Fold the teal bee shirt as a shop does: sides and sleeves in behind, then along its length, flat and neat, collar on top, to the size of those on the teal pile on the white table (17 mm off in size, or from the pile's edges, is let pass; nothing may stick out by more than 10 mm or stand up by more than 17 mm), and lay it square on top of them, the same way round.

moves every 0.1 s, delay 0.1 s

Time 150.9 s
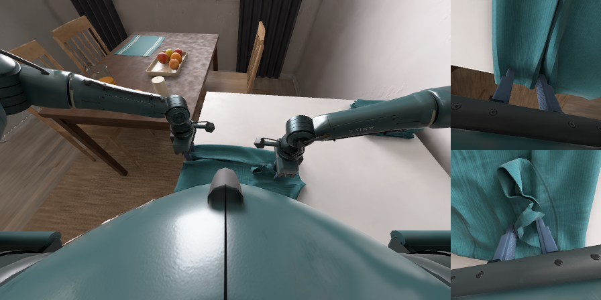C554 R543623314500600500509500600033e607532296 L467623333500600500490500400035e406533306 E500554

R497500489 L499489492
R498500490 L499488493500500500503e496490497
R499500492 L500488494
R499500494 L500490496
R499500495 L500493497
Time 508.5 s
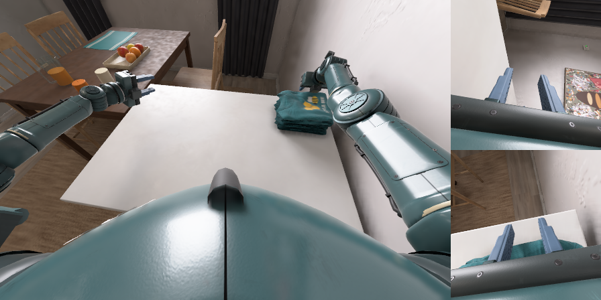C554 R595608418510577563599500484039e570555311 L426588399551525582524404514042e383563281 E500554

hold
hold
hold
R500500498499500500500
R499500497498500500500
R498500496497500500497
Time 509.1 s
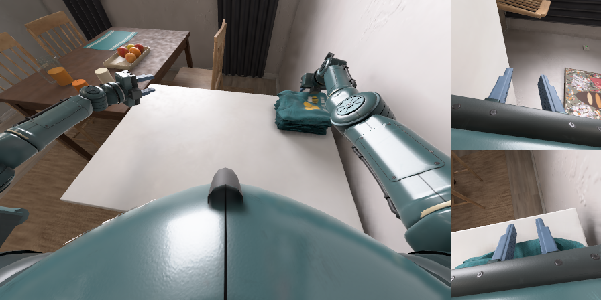C554 R595608417510577563599500484033e570556311 L426588399551525582524404514042e383563281 E500554

R499499495497500500500
R499500494496500501500
R499501494496500501500
R500500495497500500500
R499500495497500500500
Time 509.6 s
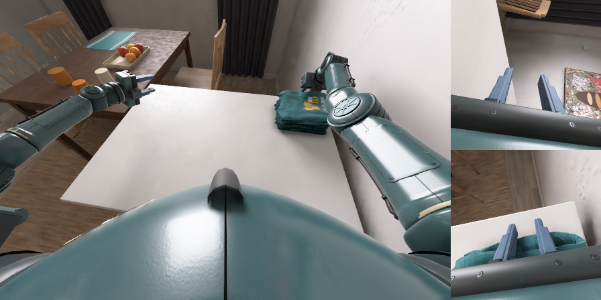C554 R594608415509581557599500485030e568557311 L426588399551525582524404514042e383563281 E500554

R499500494497500501500
R499500494497500501500
R499500495497500500500
R499499497498500500500
R499499498498500500500
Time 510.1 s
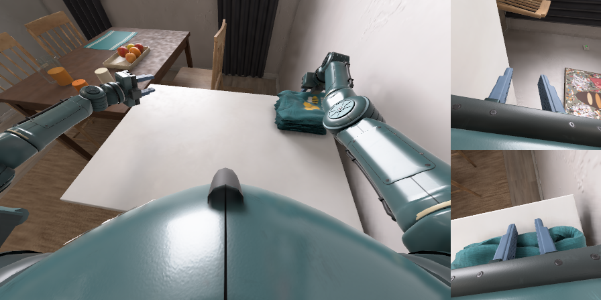C554 R594608412508584553599500485030e566558311 L426588399551525582524404514042e383563281 E500554

R500500499
hold
hold
hold
R500500499
R500499498499500500500
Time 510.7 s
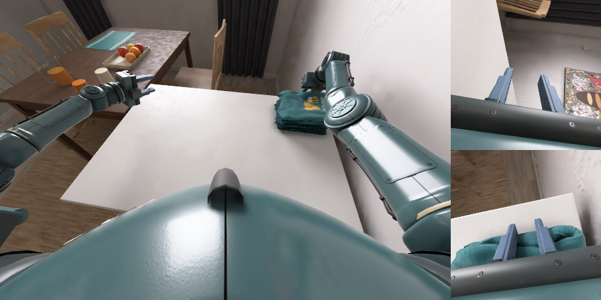C554 R594608411508585552599500485030e566558311 L426588399551525582524404514042e383563281 E500554

R499500497498500501500
R500499498
R500500498499500500500
R499500498498500500500
R499500498
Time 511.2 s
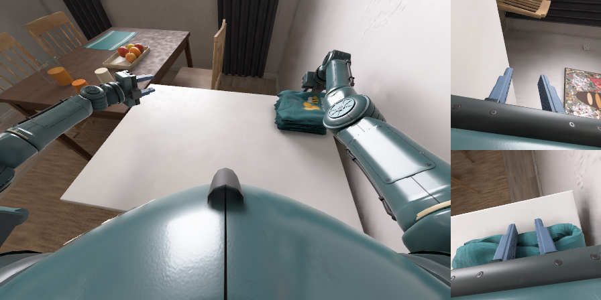C554 R593608410508587550599500485030e567557311 L426588399551525582524404514042e383563281 E500554

hold
hold
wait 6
R501500502501500500500
R501500505502500500500
R501499508503500499500
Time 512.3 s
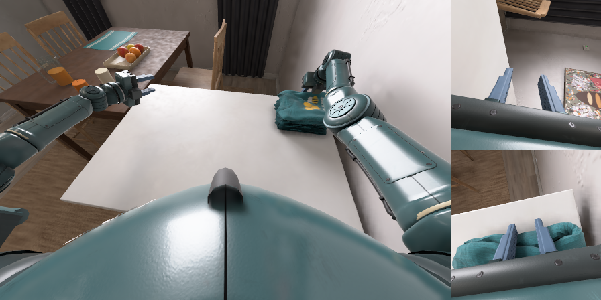C554 R593608411508586550599500485030e567556311 L426588399551525582524404514042e383563281 E500554

R502499509503500499500
R502499508504500500500
R502498507505500500500
R500496505503500499500
R500493504
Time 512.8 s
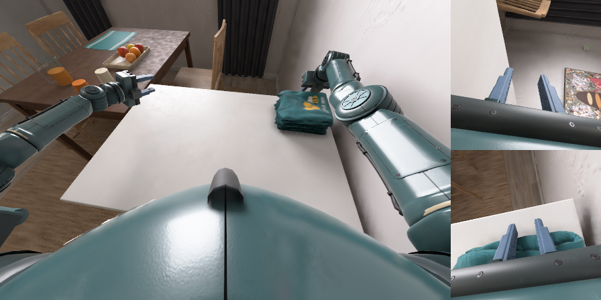C554 R594607414508583555599501485030e570553312 L425588399551525582524404514042e383563281 E500554

R500492502501500500500
R501494500
R499498500
hold
hold
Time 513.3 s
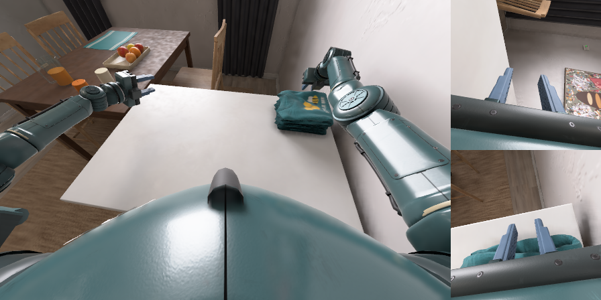C554 R594604415509582557599500484030e570553312 L426588399551525582524404514042e383563281 E500554

R501492499499500500503
R501484498498500500510
R501480496498500500500
R502482492496500501500
R503489485492500501500
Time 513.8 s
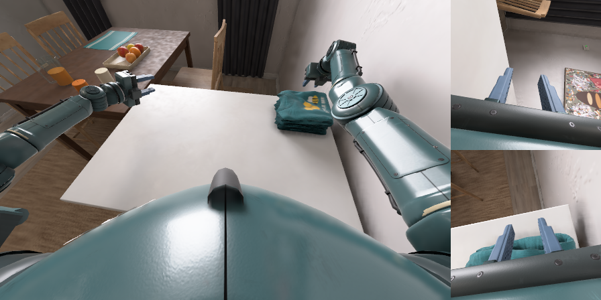C554 R595597414509584554599500484040e567552313 L426588399551525582524404514042e383563281 E500554

R503496480489500502500
R500501475488500502500
R500501473489500501500
R498502476492500501500
R499502482494501501500
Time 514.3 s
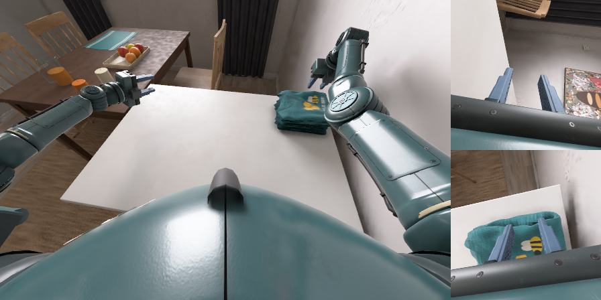C554 R595596402506592538599500485040e564556312 L426588399551525582524404514042e383563281 E500554

R499502490
hold
hold
hold
R501501500
R500503500
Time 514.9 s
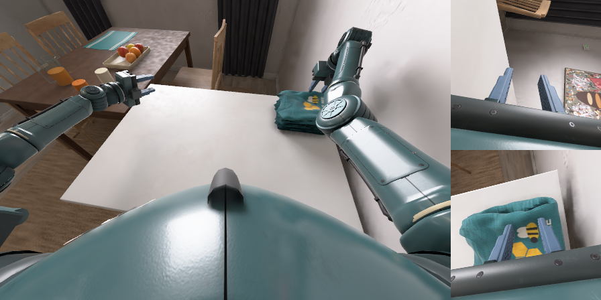C554 R595597398506594534599500484040e563558312 L426588399551525582524404514042e383563281 E500554

R500505500
R500506500501499500500
R500506500
R500507500501500500500
R500507500501500500500
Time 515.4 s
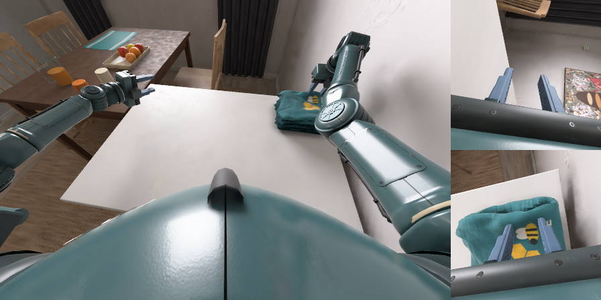C554 R595599398505594535599500485040e562560311 L426588399551525582524404514042e383563281 E500554

R500507500501500500500
R499507500502500500500
R500507501
R500507502501500500500
R501506504501500499500
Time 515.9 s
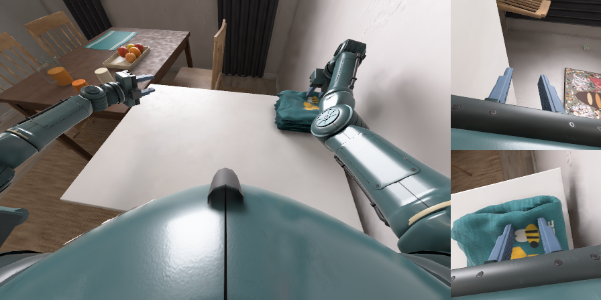C554 R595603398505593537599500484040e562563310 L426588399551525582524404514042e384563281 E500554

R501504505502500499500
R501501505502500500500
R501501506502500500500
R501500507502500500500
R501500507502500500500
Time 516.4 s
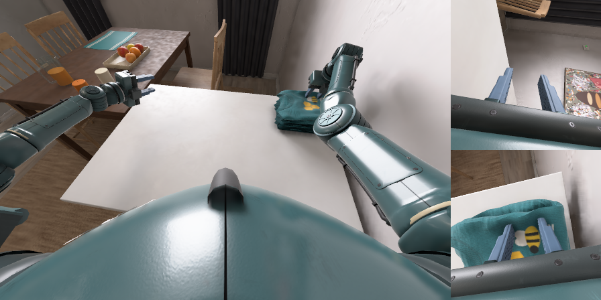C554 R596605401506591540599500484040e563561310 L426588399551525582524404514042e383563281 E500554

R502500506502500499500
R501500505502500499500
R501500504
R500500502501500500500
R500500501
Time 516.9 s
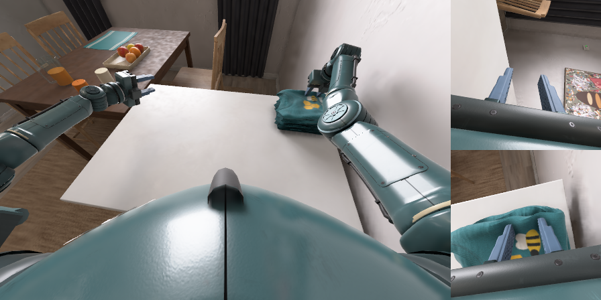C554 R596605404507590543599500484040e565560311 L426588399551525582524404514042e384563281 E500554

hold
hold
hold
R500498500
R500495500
R500491500
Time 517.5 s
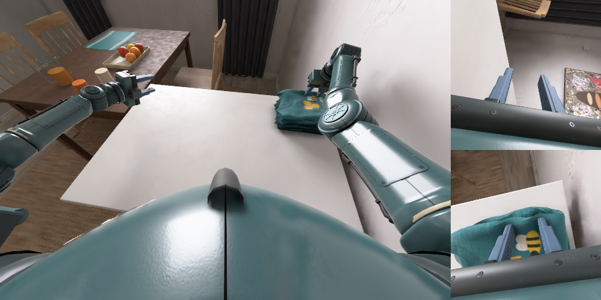C554 R596604404507590543599500484040e564560311 L426588399551525582524404514042e383563281 E500554

R500489500
R500488500
R499488499499500500500
R498488497497500501500
R496490495496500501500
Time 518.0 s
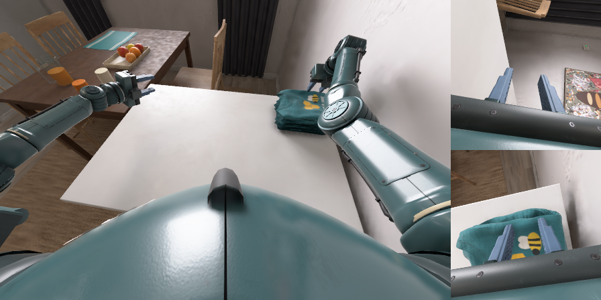C554 R596599404507590543599500485040e564558311 L426588399551525582524404514042e383563281 E500554

R497493494
R497496496498500500500
hold
R500499499
hold
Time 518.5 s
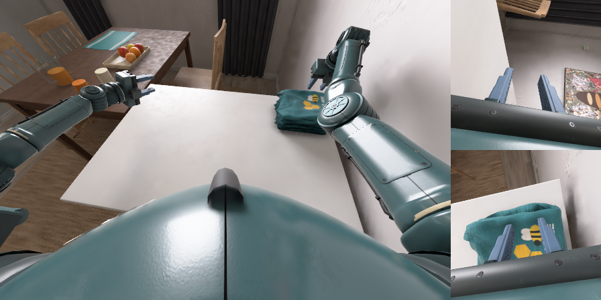C554 R595595402506592538599500484040e563557312 L426588399551525582524404514042e383563281 E500554

hold
R497500493500500500504
R494500485499500500511e481516496
R490500475
R488499467498500501510
